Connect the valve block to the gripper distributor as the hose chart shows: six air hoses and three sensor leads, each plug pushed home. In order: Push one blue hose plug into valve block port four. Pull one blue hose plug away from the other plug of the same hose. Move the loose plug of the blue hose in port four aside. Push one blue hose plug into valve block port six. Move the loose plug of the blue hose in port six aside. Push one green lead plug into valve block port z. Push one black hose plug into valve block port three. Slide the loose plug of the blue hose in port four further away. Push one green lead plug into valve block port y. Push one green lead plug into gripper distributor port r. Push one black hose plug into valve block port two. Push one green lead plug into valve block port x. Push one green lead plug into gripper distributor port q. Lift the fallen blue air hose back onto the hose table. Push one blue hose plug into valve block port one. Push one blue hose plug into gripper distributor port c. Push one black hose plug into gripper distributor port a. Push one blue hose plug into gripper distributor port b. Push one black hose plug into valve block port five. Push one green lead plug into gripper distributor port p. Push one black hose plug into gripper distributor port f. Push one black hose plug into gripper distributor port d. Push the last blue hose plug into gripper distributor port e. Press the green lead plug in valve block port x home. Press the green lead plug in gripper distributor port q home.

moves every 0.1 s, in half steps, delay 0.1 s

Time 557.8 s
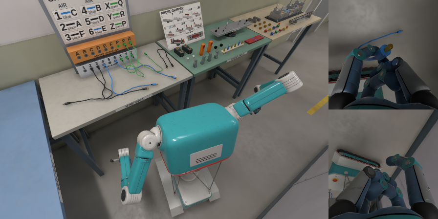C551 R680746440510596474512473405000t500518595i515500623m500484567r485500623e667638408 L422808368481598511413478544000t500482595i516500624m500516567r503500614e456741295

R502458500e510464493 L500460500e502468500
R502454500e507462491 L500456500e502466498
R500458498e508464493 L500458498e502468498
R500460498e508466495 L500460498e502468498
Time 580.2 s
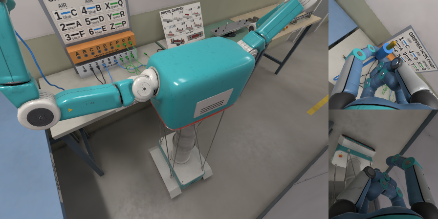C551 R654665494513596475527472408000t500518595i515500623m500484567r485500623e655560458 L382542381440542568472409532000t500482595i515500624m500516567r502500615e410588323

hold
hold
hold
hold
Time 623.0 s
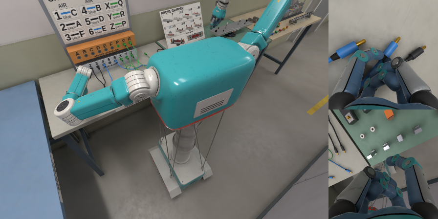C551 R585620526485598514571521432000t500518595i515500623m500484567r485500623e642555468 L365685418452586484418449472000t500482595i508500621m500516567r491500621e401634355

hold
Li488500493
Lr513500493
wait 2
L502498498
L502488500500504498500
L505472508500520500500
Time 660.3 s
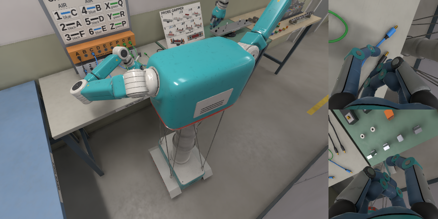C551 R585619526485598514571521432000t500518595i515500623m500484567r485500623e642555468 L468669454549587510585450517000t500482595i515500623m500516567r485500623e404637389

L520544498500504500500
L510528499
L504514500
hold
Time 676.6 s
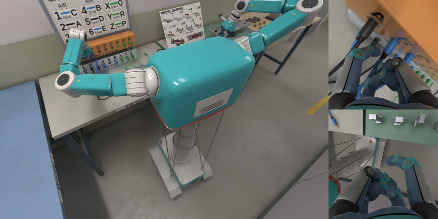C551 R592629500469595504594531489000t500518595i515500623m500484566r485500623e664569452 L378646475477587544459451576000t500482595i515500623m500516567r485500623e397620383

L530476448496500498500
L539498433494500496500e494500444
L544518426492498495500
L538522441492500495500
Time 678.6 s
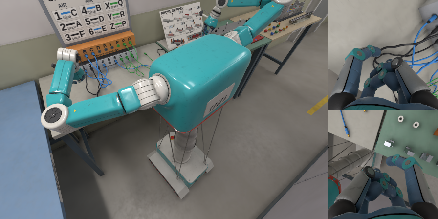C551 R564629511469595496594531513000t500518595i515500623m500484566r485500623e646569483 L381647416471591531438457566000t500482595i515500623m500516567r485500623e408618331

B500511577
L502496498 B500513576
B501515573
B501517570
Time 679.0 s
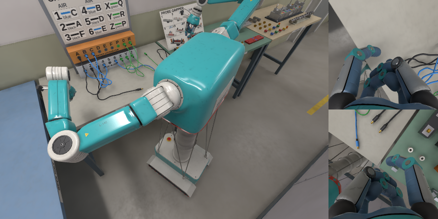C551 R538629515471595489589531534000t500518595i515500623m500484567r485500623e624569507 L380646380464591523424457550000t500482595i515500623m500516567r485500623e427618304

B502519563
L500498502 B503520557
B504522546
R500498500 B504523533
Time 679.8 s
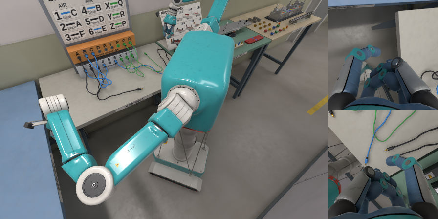C551 R505629512475595481577531557000t500518595i515500623m500484567r485500623e591569527 L389647341460591513414458528000t500482595i515500623m500516567r485500623e454618280

R502498500
hold
hold
hold
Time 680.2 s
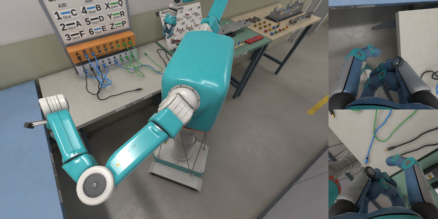C551 R505629512475595481576531557000t500518595i515500623m500484567r485500623e591569527 L389647340460591513414458528000t500482595i515500623m500516566r485500623e455618280

hold
hold
R500510502498488502500 L510486501500506498500 B500500500
R500524506496476504500 L524470502498512494500
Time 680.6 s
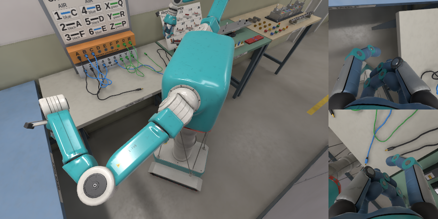C551 R505629512475595481576531557000t500518595i515500623m500484566r485500623e591569527 L389647340459591513414458528000t500482595i515500623m500516567r485500623e455618279

R501540510496462504500 L542448503495518490500
R499552514494452506500 L555434506495526486500
R497560516492448507500 L559426507493530485500
R497560516492446505500 L563422507491532483500e494450500
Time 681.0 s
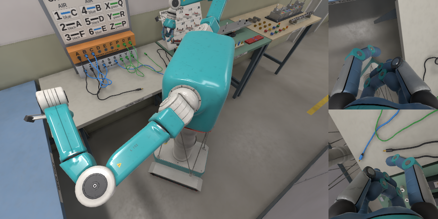C551 R505638514479594472557535574000t500518595i515500623m500484567r485500623e588572530 L398637341468593515416464540000t500482595i515500623m500516567r485500623e455613278

R497560516490444505500 L564422503491530485500e496440500
R497560516490442505500 L556430494491526487500e508436495
R495560516492444503500 L533456481493518490500e517452487
R495564514492444501500 L512484473e521474484
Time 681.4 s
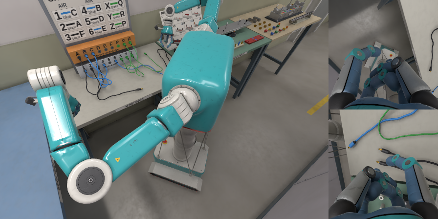C551 R504652517490590458521543588000t500518595i515500623m500484567r485500623e579580537 L411621341481597514423477560000t500482595i515500623m500516567r485500623e455600278

R495570510490444501500 L500494480500502498500e513494489
R496574506490448501500 Le504502496
R500574500494464500500
R501566492498482500500
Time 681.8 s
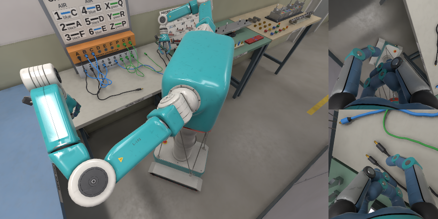C551 R503670519511587451482550585000t500518595i515500623m500484567r485500623e565596544 L413619338484598513425479563000t500482595i515500623m500516567r485500623e458597276

R503548490
R503528492
R502512496 L502498500
L502498500
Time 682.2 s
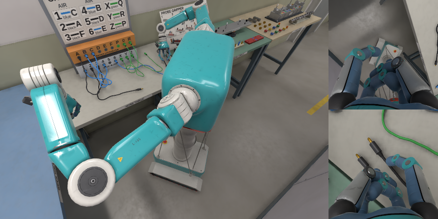C551 R504679517513586451478550583000t500518595i515500623m500484567r485500623e563600544 L413619338484598513425479563000t500482595i515500623m500516566r485500623e457597276

hold
L504498498
R500498500500498500500
hold
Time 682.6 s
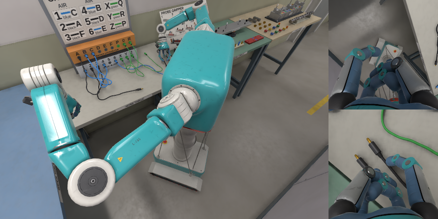C551 R504680517513586451478550584000t500518595i515500623m500484566r485500623e563600544 L413620338484598513425479563000t500482595i515500623m500516567r485500623e458597276

hold
R504502494500502500500
R505506488500504500500
R507510483502504500500
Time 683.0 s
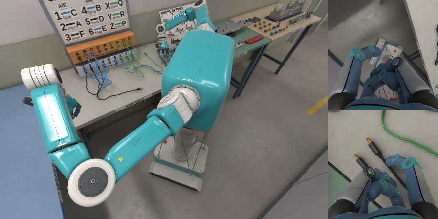C551 R504680517513586451478550583000t500518595i515500623m500484567r485500623e563600544 L413620338484598513425479563000t500482595i515500623m500516567r485500623e458597276

R507514483502504500500
R507518483500504500500
R505520488
R503518490
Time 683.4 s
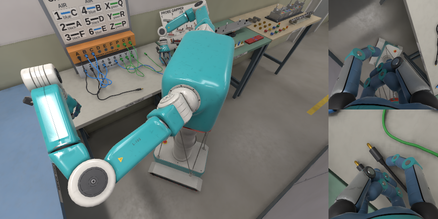C551 R505684513511587451481550584000t500518595i515500623m500484567r485500623e563602544 L413620338484598513425479563000t500482595i515500623m500516567r485500623e458597276

R501514492
R502506496
hold
Ri501500501r500500501
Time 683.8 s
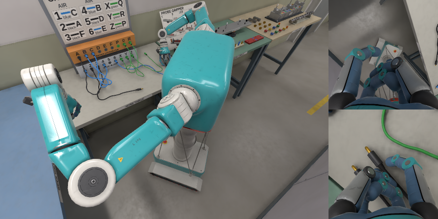C551 R505686512511587451480550584000t500518595i515500622m500484567r485500623e562603544 L413620338484598513425479563000t500482595i515500623m500516567r485500623e458597276

Ri501500502r500500502
R502504500i502500502 L500496500
R502508498i502500503
R502512498
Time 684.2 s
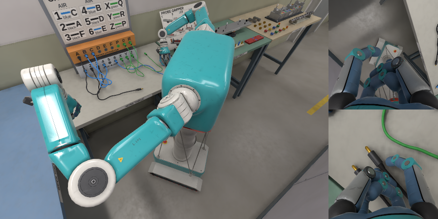C551 R505686512511587451480550584000t500518595i515500623m500484567r486500623e562603544 L413619337484598513425479563000t500482595i515500623m500516566r485500623e458597276

hold
Ri502500499r500500499
Ri503500499
Ri506500499r500500498
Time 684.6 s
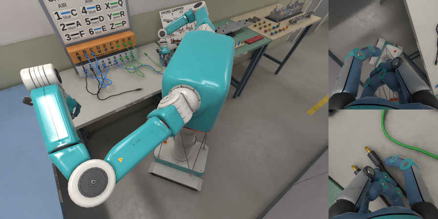C551 R505686512511587451480550584000t500518595i514500623m500484566r485500624e562603544 L413619337484598513425479563000t500482595i515500623m500516567r485500623e458597276

Ri494500500r508500500
Ri488500496r511500496
hold
Ri495500498r503500498
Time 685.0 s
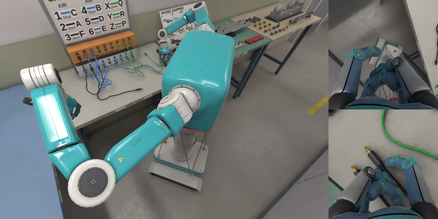C551 R505686512511587451480550584000t500518595i511500621m500484567r490500621e562603545 L413619337484598513425479563000t500482595i515500623m500516567r485500623e458597276

Ri500500501r500500501
Ri502501501
Ri504501502r499501501
hold
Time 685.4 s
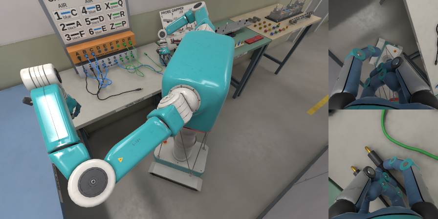C551 R505687512511587451480550584000t500518595i509500620m500484567r491500620e562603545 L413619337484598513425479563000t500482595i515500623m500516567r485500623e457597276

hold
hold
Ri486500491r514500491
hold
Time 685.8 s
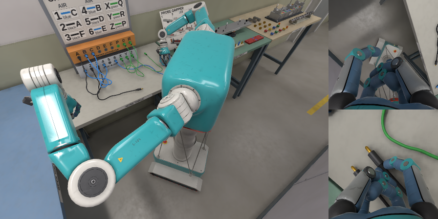C551 R505687512511587451480550584000t500518595i510500620m500484567r491500620e562603545 L413619337484598513425479563000t500482595i515500623m500516567r485500623e457597276

hold
Ri488500492r512500492
Ri488500493
Rr512500493
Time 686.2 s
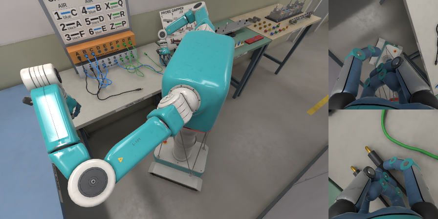C551 R505687512511587451480550584000t500518595i509500619m500484567r492500619e562604545 L413619337484598513425479563000t500482595i515500623m500516567r485500623e457597276

hold
hold
Rr511500493
hold
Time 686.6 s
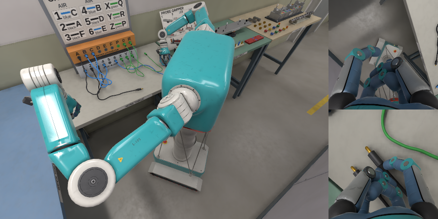C551 R505687512511587451480550584000t500518595i509500619m500484567r492500619e562604545 L413619337484598513425479563000t500482595i515500623m500516567r485500623e457597276

hold
R502496502
R502484498500502500500
R501458482500512500500
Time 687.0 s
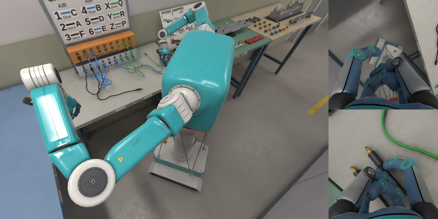C551 R505687512511587451481550584000t500518595i509500619m500484567r492500619e562603545 L413619338484598513425479563000t500482595i515500623m500516567r485500623e457597276

R497436466502524500500r512500492 L502498498
R487424463502536500500i487500492
R472420470500544502500r513500492
R460420479500548502500r513500491
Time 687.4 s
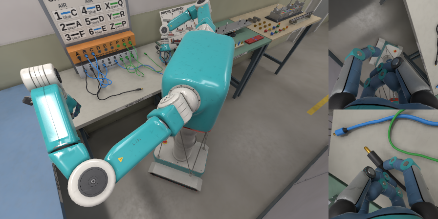C551 R504675506503587451495549587000t500518595i509500619m500484567r492500619e567596543 L413619337484598513425479563000t500482595i515500623m500516567r485500623e458597276

R455422485500550500500
R453426488500550500500
R451432488500548500500
R449438486500550500500
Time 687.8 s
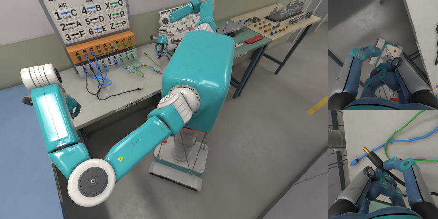C551 R492657502482587454530549582000t500518595i509500619m500484567r492500619e570588542 L413619338484598513425479563000t500482595i515500623m500516567r485500623e458597276

R446444480500550500500
R444452476500550500500
R444460474500550500500
R442466472500550500500e448506506
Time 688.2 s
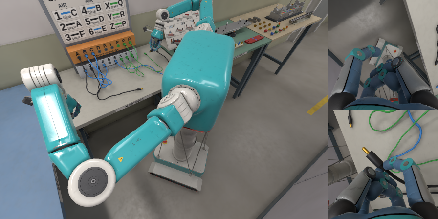C551 R480645498467587464558549565000t500518595i509500619m500484567r492500619e564588543 L413619338484598513425479563000t500482595i515500623m500516566r485500623e458597276

R439468469498550502500
R441470466498550502500
R441472468500550500500
R441476468500552500500
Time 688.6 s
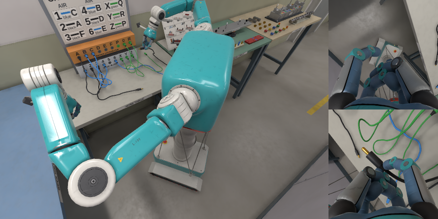C551 R468639492457587476575550543000t500518595i509500619m500484567r492500619e553590543 L413619338484598513425479563000t500482595i515500623m500516567r485500623e458597276

R443482468500552502500
R447488468500550504500
R449492466500550504500
R451498466500550502500
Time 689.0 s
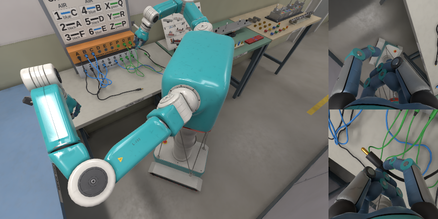C551 R455636485450586494585551512000t500518595i509500619m500484567r492500619e533592541 L413619338484598513425479563000t500482595i515500623m500516567r485500623e458597276

R451504466500550504500e409504459
R453510466500550504500e412504453
R455512465500550504500
R455512463502550504500
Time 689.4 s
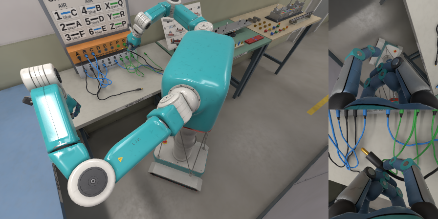C551 R444637478449585513583553480000t500518595i509500619m500484567r492500619e513593531 L413619338484598513425479563000t500482595i515500623m500516567r485500623e458597276

R453512464502550504500
R452518470502550504500
R450528476502548502500
R447544490500544502500
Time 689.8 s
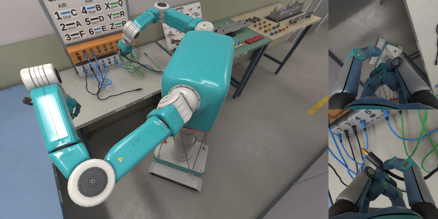C551 R433641471456584532568555451000t500518595i509500619m500484567r492500619e496596516 L413620338484598513425479563000t500482595i515500623m500516567r485500623e458597276

R446562506500540502500
R452574524500530500500
R456576533500520500500
R459574541498514500500
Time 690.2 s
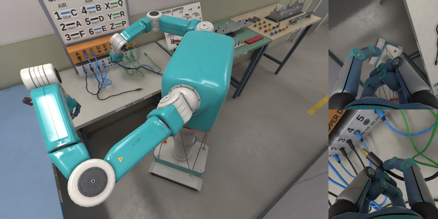C551 R421656473468584545550555433000t500518595i509500619m500484567r492500619e487607503 L413620338484598513425479563000t500482595i515500623m500516566r485500623e458597276

R461570545498510500500
R465558545500506502500
R475546540
R486532527
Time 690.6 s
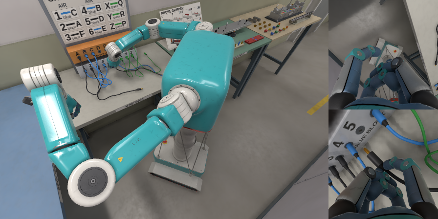C551 R412671483471584546545555429000t500518595i509500619m500484567r492500619e486614501 L413619338484598513425479563000t500482595i515500623m500516567r485500623e458597276

R493520515
R496508506
hold
hold
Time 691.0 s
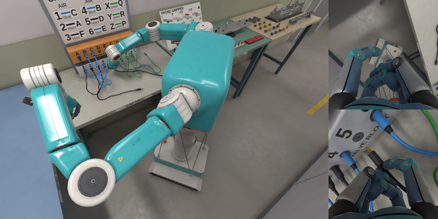C551 R410675486471584546545555430000t500518595i509500619m500484567r492500619e486616501 L413619338484598513425479563000t500482595i515500623m500516567r485500623e458597276

hold
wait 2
R504496500
hold
hold
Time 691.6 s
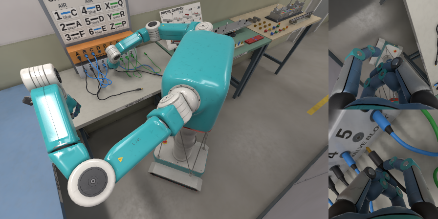C551 R411675486470584546545555430000t500518595i509500619m500484567r492500619e486616501 L413619338484598513425479563000t500482595i515500623m500516567r485500623e458597276

hold
R500498500
R498496504500502500500
R494496506502502502500
R494496506504502502500
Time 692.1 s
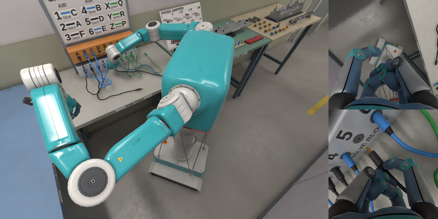C551 R410675486471583547544555429000t500518595i509500619m500484567r492500619e486616500 L413619338484598513425479563000t500482595i515500623m500516567r485500623e458597276

R495496508504504502500
R495496508
R495496508502502502500
R495496508
